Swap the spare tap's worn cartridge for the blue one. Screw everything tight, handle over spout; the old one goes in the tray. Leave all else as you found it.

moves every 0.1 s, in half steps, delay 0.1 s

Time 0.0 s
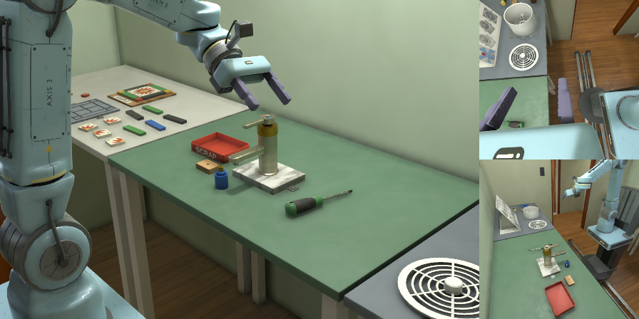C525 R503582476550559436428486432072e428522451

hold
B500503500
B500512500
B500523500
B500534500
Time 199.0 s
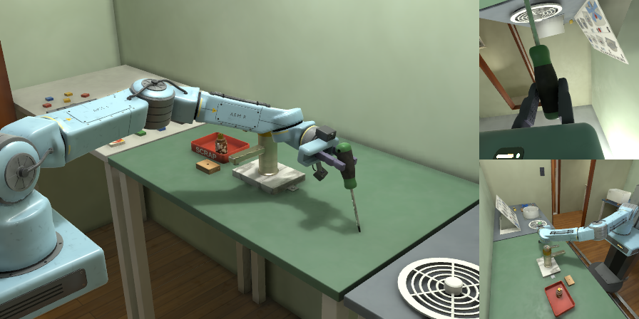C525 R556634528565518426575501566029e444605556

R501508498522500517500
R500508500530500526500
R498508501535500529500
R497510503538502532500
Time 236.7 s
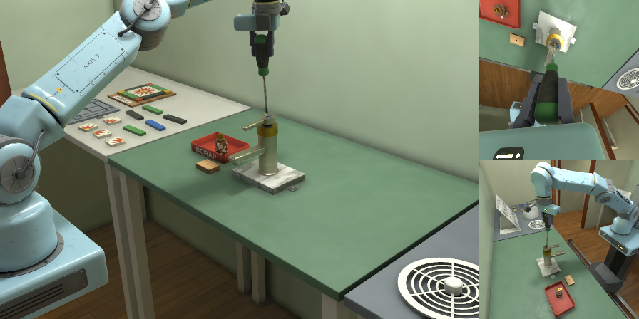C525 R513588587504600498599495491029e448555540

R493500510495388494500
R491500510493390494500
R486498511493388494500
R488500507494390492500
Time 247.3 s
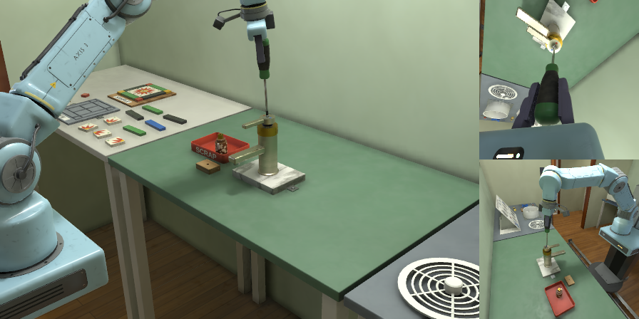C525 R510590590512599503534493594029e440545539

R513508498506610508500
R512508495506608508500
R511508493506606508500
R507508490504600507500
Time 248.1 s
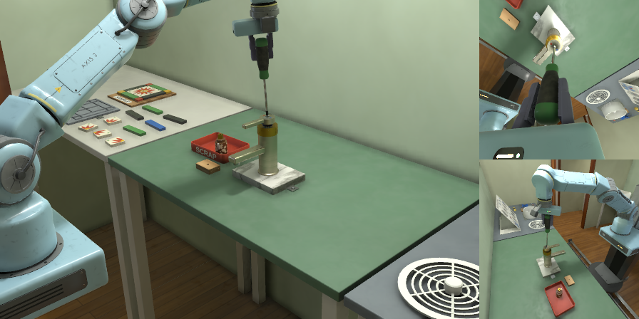C525 R513590588506600499599494510029e446555541

hold
R500508500
hold
R500504500
R500500500
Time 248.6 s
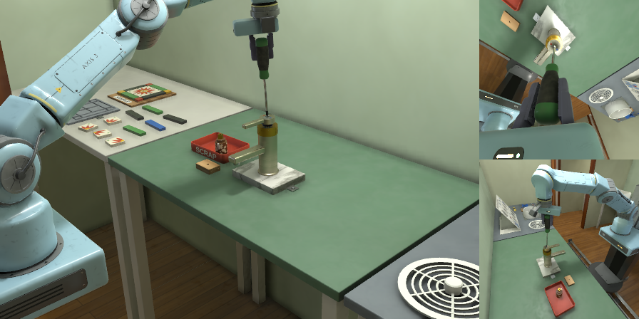C525 R513590588506600499599494509029e446555541

R499490498
R495476494
R492466479501506498500
R487454461504510495500
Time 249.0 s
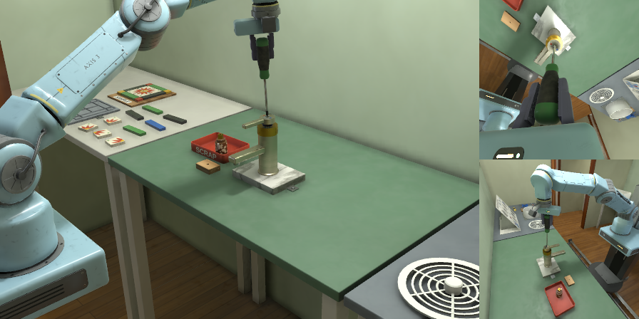C525 R514590588505600499600495509029e444553541

R486452442504516493500
R494458427506522493500
R503438420509526490500
R517452413513532485500e461450482
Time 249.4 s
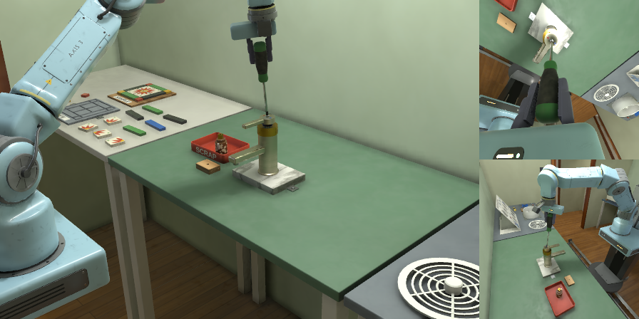C525 R512590579510599505599490496030e433540538

R540492401518540480500e468466488
R557536398525548478500e489476488
R573570403527550479500e509494492
R572594432530550476500e522514504
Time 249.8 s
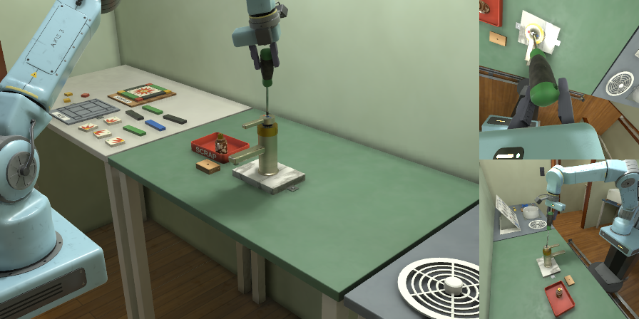C525 R520593561523596516592484464036e430535535

R565606457532552476500e530528511
R558622465532546483500e541532504
R482452505493488504500e494492500 B500500500
Re471480500
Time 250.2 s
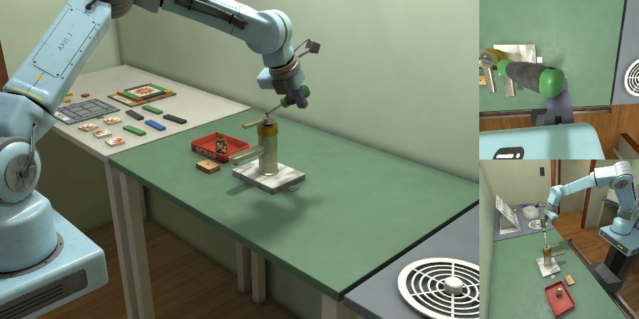C525 R533614551540588525574485435000e434538536

Re479486500
R496490501e504504501
Re510508503
R501524502e508506500
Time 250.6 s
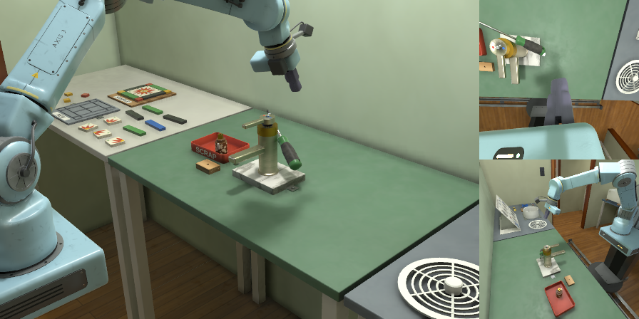C525 R528600554533592522583483446000e431536536

Re506504500
R502490501
hold
R497490497
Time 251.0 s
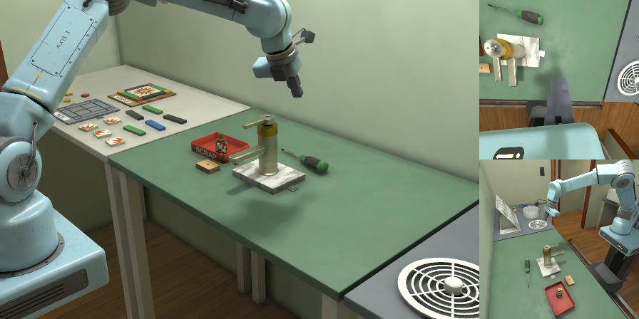C525 R528600554534591522582482446000e431535535

hold
hold
hold
hold
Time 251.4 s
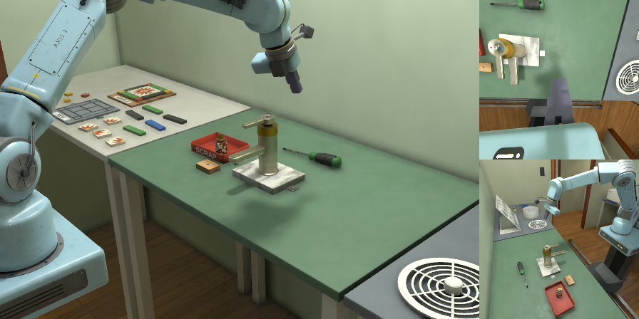C525 R528600554534592522582482446000e431535535

hold
hold
hold
hold
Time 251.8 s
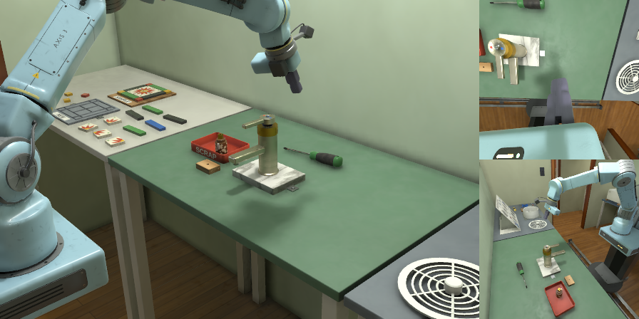C525 R528600554534592522582482446000e431535535

R500508500e498512506
R500520500e498526506
R499534502e499536502
R500544500e500542500
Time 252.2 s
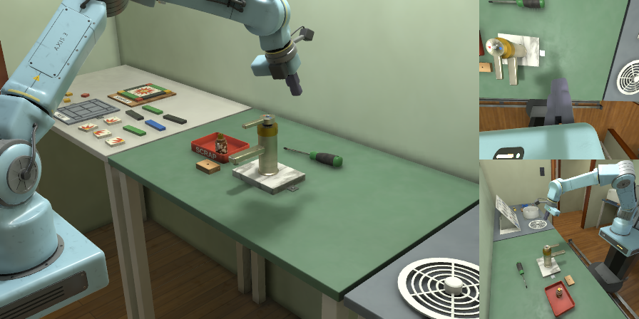C525 R528604554534592522582482446000e431540536

R500552500e502544501
R500552500e502544501
R500544500e500542500
R500538500e500540500
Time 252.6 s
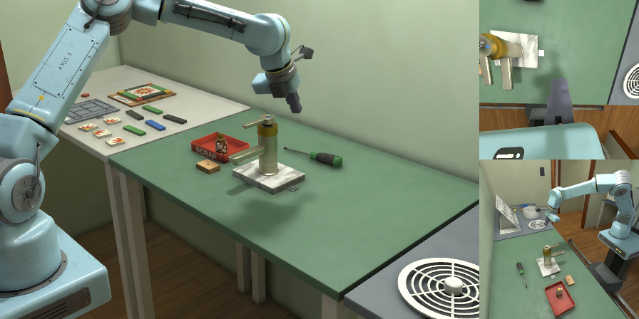C525 R528615554534592522583482446000e431550536

R500538500e500540500
R500538500e500540500
R500536500e500540500
R500538500e500540500
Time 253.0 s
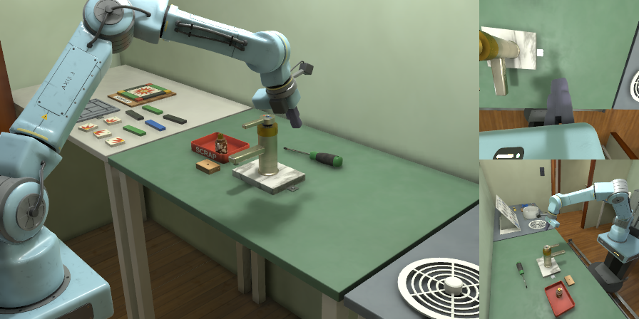C525 R528624554534592522582482446000e431559536

R500542500e500540500
R500540500e500540500
R500536500e500540500
R500528500e499538498
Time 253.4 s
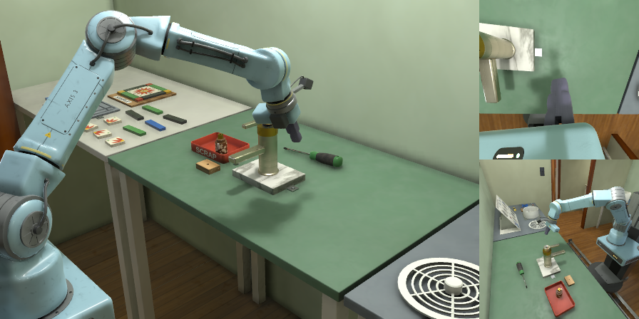C525 R528632554534592522582482446000e431568536

R500516500e499524498
hold
hold
hold
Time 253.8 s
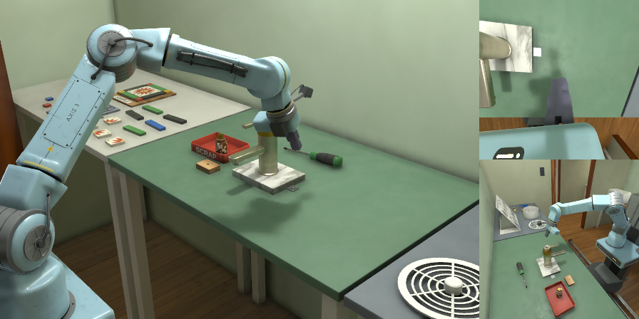C525 R528635554534592522582482446000e431571536

hold
hold
R505486506504500499500
R510470515509500497500
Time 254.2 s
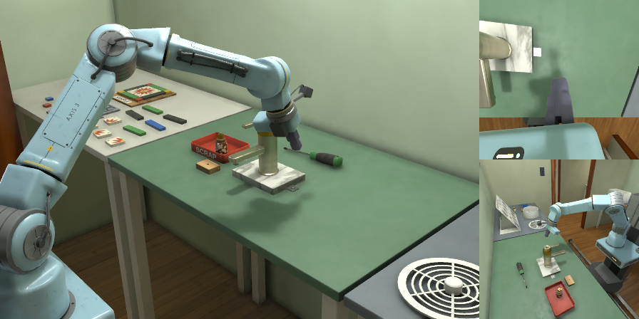C525 R528634554534591523582483446000e431571535

R525456537517502492500
R541456560522504490500
R557472582526502489500
R565494597528502490500
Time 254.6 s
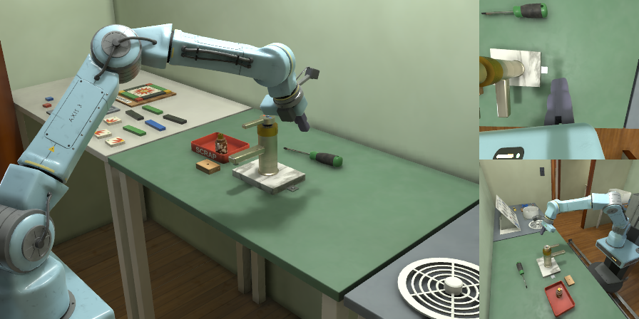C525 R537625566541584536580486442000e436573535

R570520602531502488500
R568540602531502488500
R567554597533502489500
R562562592533500489500
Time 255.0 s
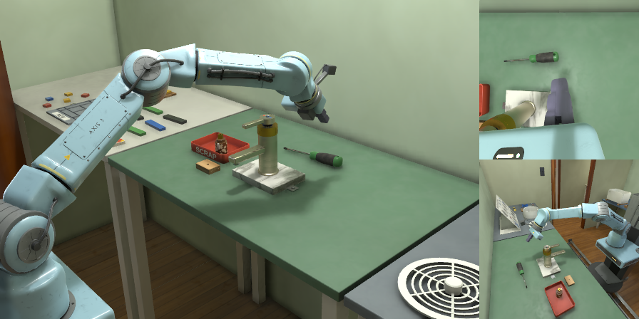C525 R553634591548569554579494438000e449590538

R558574586533500489500
R550582577531500488500
R543586567530500490500
R536584555528500492500
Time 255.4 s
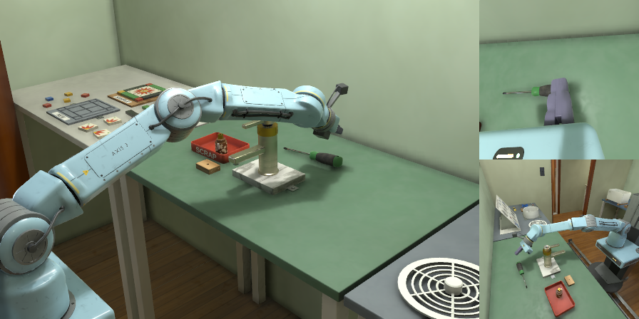C525 R563650605552553567578500438000e463613537

R523564534521500494500
R513544519514500496500
R506520508507500496500
hold
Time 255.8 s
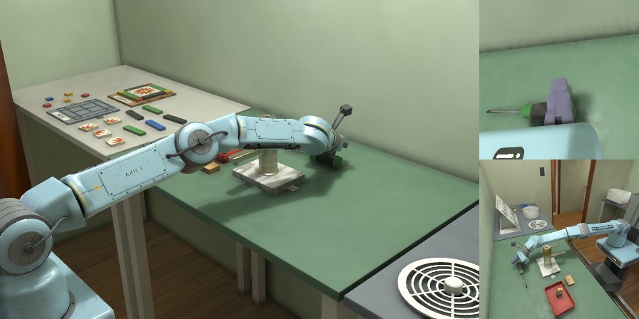C525 R566660610554544572578504438000e468626535

hold
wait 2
R497508503
R494516507
R489524507501498502500
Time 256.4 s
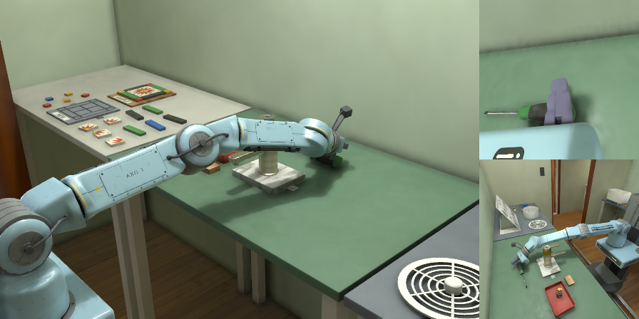C525 R566661611554544572578504438000e468626535

R488526507
R492524506
R496518505
R500512500
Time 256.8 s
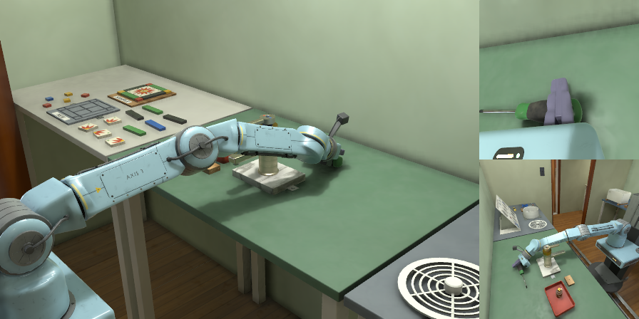C525 R564666612553543573579505439000e467628536

R501508498
R500508500
hold
hold
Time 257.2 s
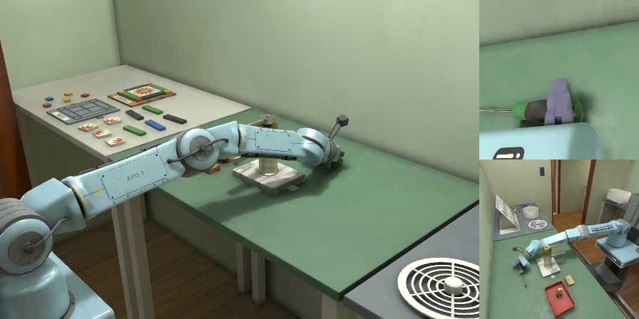C525 R564666612553543573579505439000e468628536

R495506496e491492510
R490504493
R483504487
R476502482
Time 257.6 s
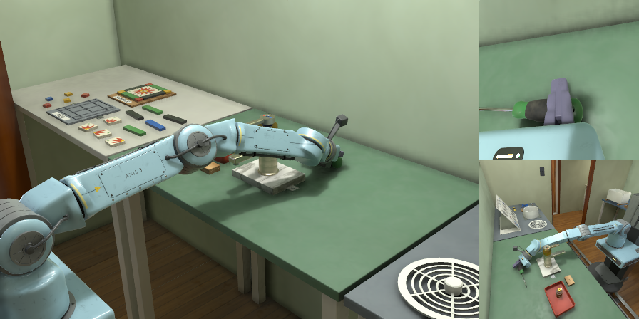C525 R563665610554543573579505439000e465623537

R472502481
R472504483
R472504483
R470506483
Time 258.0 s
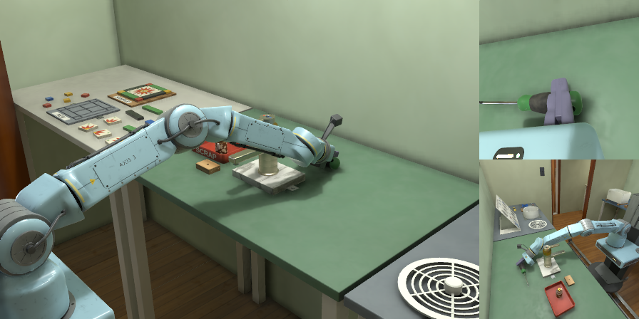C525 R558664606554543573579505439000e461611538

R472504483
R474500482
R477498485
R487490488
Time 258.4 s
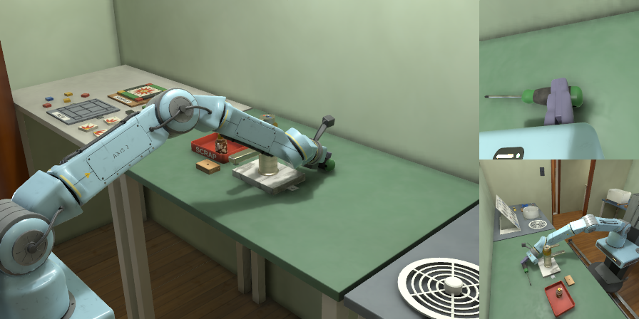C525 R553662602554543573579505439000e457603539

R502474486
R518458482
R520460483
R516474488
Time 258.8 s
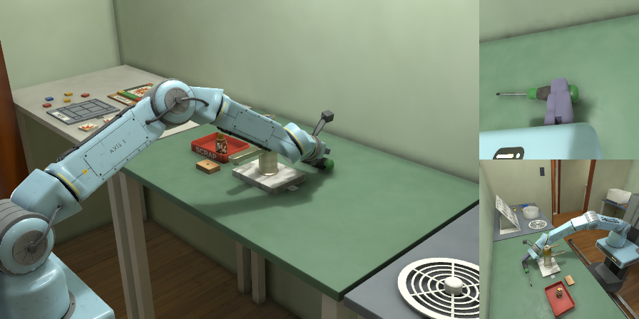C525 R554655599553543572579505439000e457599536

R510484495
hold
hold
hold
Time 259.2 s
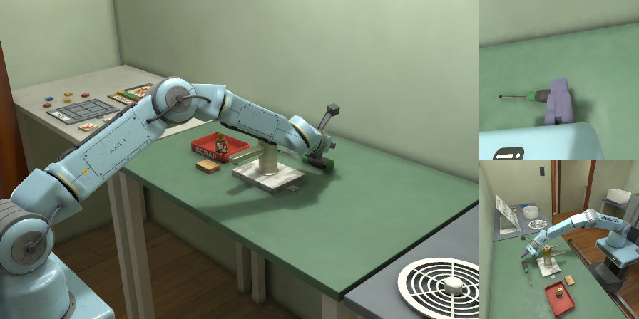C525 R556653598553543573579505439000e458598535

hold
R501498496490492491540e496502505
R503496488479484479540
R508492479463470462540
R510488472448458445538
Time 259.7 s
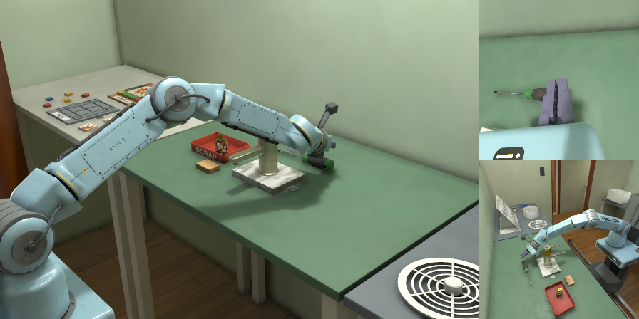C525 R556653596552546572584490446015e458598535

R512486466438446434500
R511486462435438431500
R513488458435436431500
R508488461437434431500e505492489
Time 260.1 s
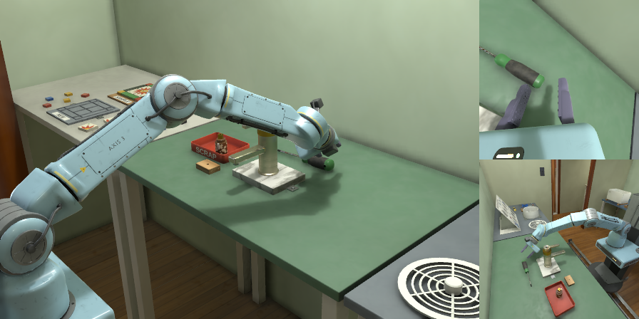C525 R559650588547555569576435501047e460597532

R506490460436430433500e505492489
R501494461442430437500e506488485
R495500467445430440500
R486508477448430443500
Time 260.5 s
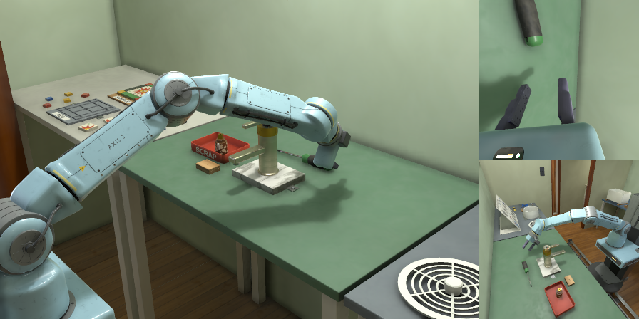C525 R559648579542565563521425563047e461594530

R478516489446424442500
R474520503446420442500
R474522517448416443500
R474524524448412443500
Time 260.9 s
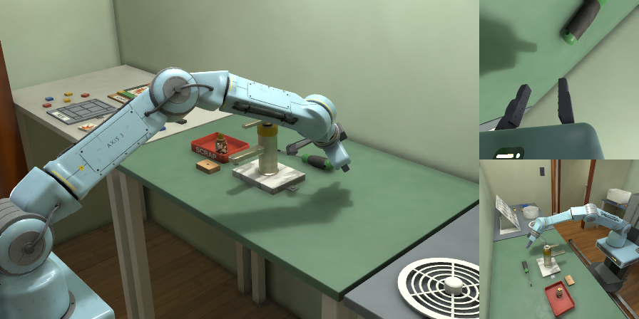C525 R554652578536574557450463579047e460592529

R477526529450408445500
R480522532453408448500e502524513
R482522532454406451500e504530514
R480522534457406454500e509530511
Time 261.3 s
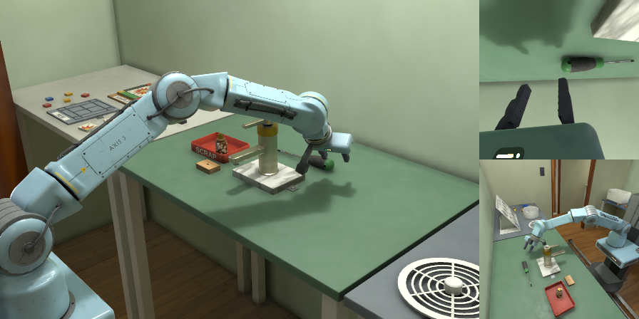C525 R550657585529582550406517528047e461597531

R482520532461406457500e510534509
R487518530465414463500
R489514524473430471500
R494508515484454483500
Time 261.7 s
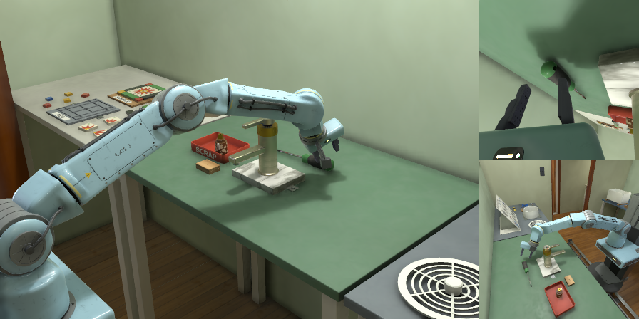C525 R546661592523588542424543452047e463604533

R496504507492476491500
hold
hold
R500500500500500500500
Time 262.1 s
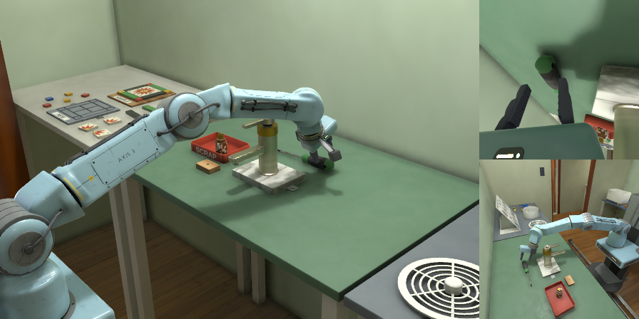C525 R545662593522589541431544442047e464606533

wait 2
R501506502
R503512505
R505522510502498501500
R507526512
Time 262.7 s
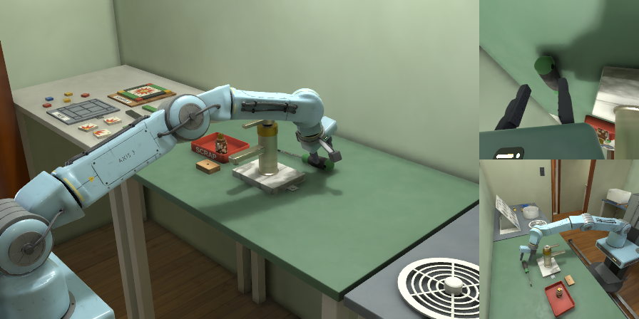C525 R546664594521589541431544442047e465609533

R508528515
R506524514
R507520511
R506514508
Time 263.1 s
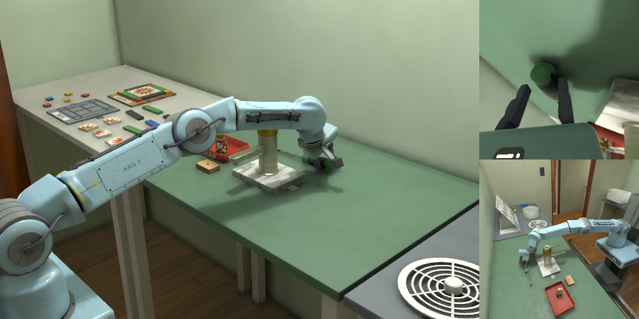C525 R547669597521588542432544442047e468618533

hold
R501504502
hold
hold
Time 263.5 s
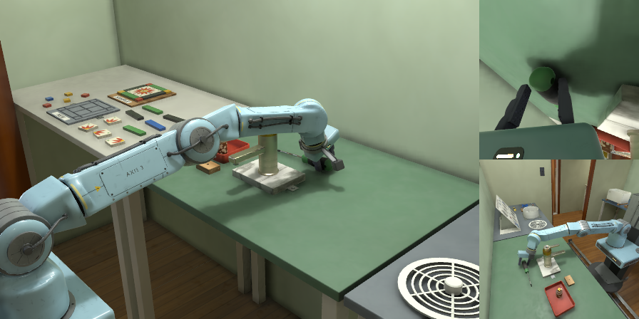C525 R548670598521588542432544442047e469621533

hold
R502504501500500500460
R502504501500500500460
R500504500500500500460
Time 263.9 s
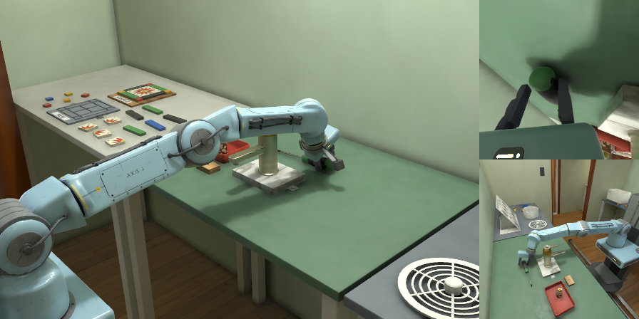C525 R548670598521588542432544442039e469622533

R500504500500500500461
hold
hold
hold
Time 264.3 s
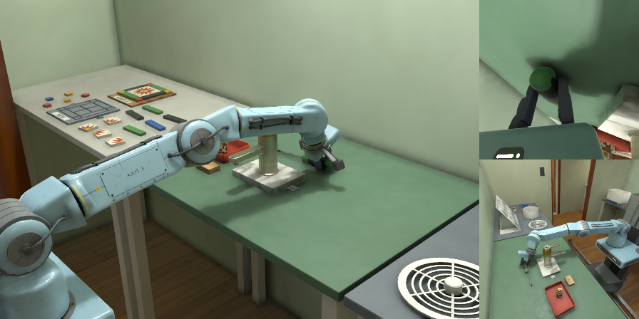C525 R548670598521588542432544442032e469621533

hold
R500502500
R499498498
R500490492500502500500
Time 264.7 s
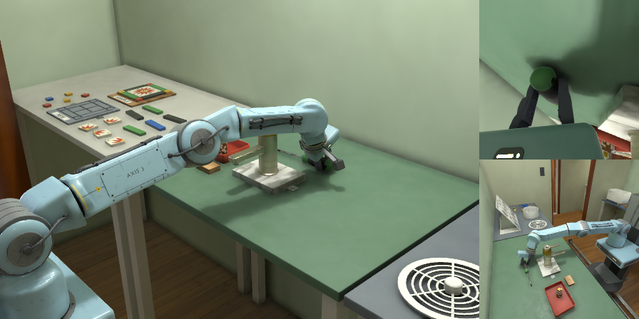C525 R548670598521588542432544442032e469621533

R503482484500506500500
R505478470500516500500
R507480454500526500500
R504484443500540500500
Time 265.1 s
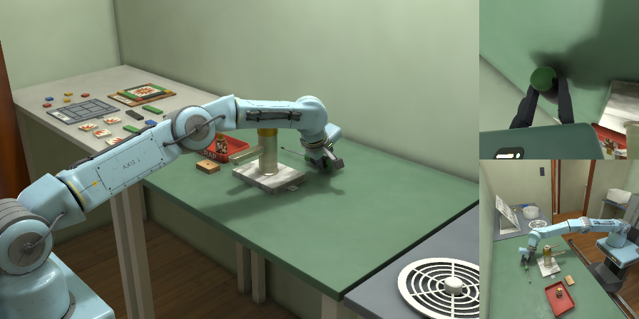C525 R549666591526588539425544450031e465609533

R499490439500548500500e453432517
R495492438500552500500
R494492436499554502500
R492494437498552506500
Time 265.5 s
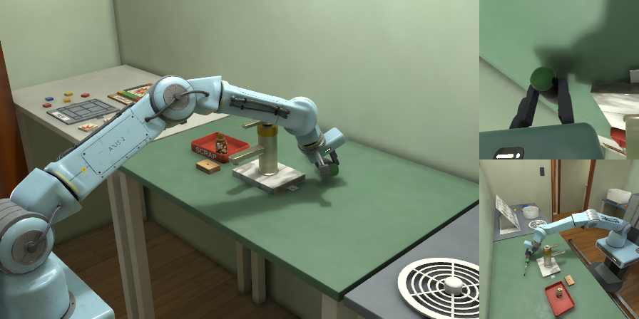C525 R548664577538588527412543483031e455596537

R489496440498552508500
R486494444498554512500
R483496445500552515500
R481498446501552517500
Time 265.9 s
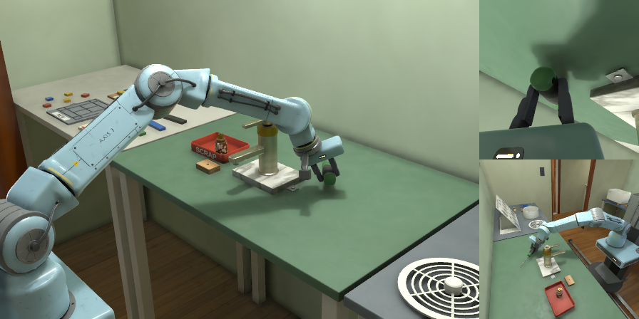C525 R545663563538592510409535523031e450593540

R477498449503552518500
R474500453504552516500e485502514
R473502457504550514500e485502514
R470502460508552515500e487498509
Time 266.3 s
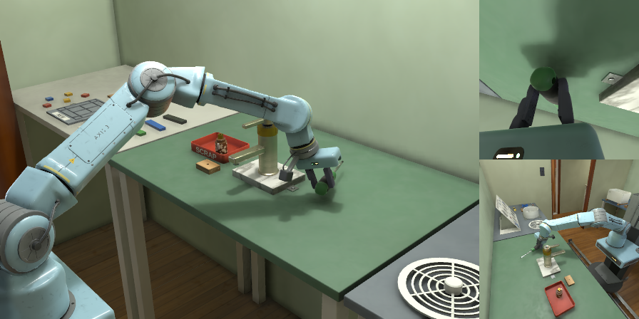C525 R539663554530595501420525555031e446593543

R469502464509550513500
R464504466509550513500
R461508470511546512500
R460512473510538509500
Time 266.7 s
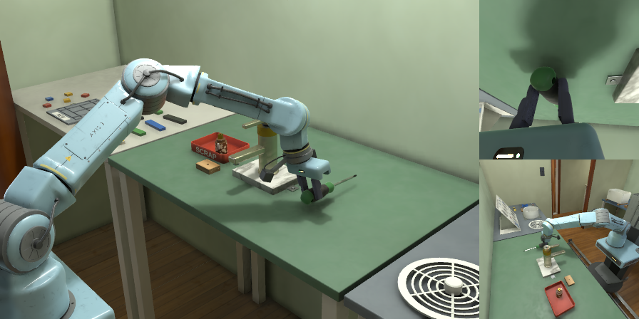C525 R531665546520598500447511584031e443591544

R462516480507528506500
R474518488505514504500
R483520493
R493516496
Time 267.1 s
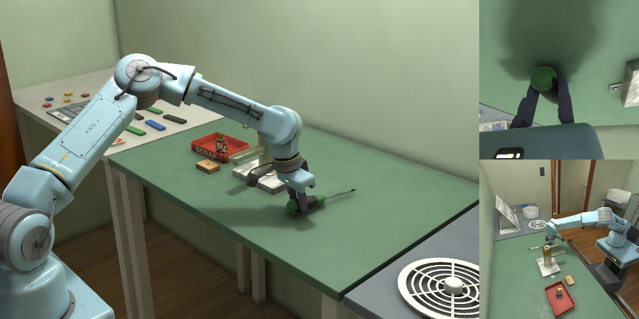C525 R526668543517598501455507589031e440589545

R498508499
R500508500
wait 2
R499506502499500502516
R499504502
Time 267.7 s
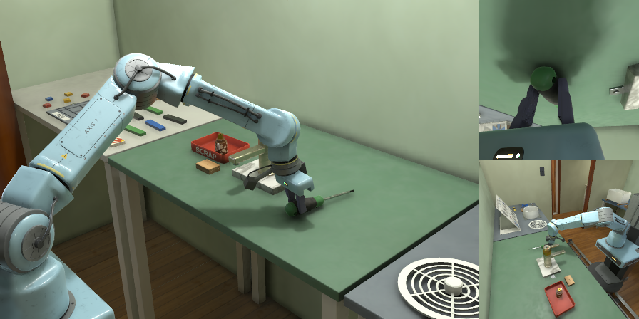C525 R525668543518598501455508589031e440589545

R499500504
R499496504
hold
hold
